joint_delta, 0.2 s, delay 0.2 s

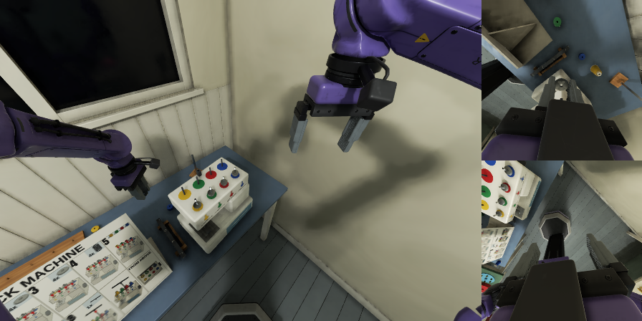R joints 152 41 69 98 7 -134 105, 389 -170 1267, 0 0 -100, 0 -100 0, 94. L joints 154 10 -8 106 6 -55 96, 484 339 989, 0 1 -100, 100 -5 0, 26. Torso joints 744. Base. Camera 133 -2 1466, 73 -2 -68, -3 -100 0

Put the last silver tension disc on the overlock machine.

R500501500501499501500500 L564408622551562471563474 B500500500
